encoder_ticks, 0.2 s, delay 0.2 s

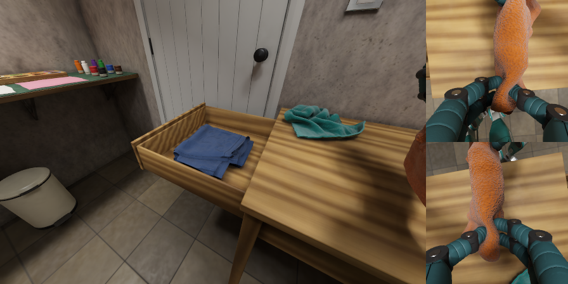R joints 64 79 -49 95 107 -100 -22, 402 -353 991, -24 17 -96, 59 81 0, 7, tips 0 -20 144, 12 3 146, -12 5 147. L joints 97 -11 -61 77 63 -96 155, 300 -273 989, 23 -15 -96, -60 -80 -1, 8, tips 0 23 145, 12 -1 146, -12 -3 146. Torso joints 485. Base. Head 0 34. Camera 197 0 1059, 82 0 -57, 0 -100 0
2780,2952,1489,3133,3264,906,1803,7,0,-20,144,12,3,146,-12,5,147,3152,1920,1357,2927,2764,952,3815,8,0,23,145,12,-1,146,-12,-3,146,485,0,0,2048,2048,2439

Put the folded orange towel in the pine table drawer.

2778,2954,1490,3134,3265,907,1803,0,0,5,132,12,-16,135,-12,-16,135,3153,1919,1357,2926,2764,951,3815,0,0,11,141,12,8,142,-12,6,142,485,19,54,2048,2048,2439
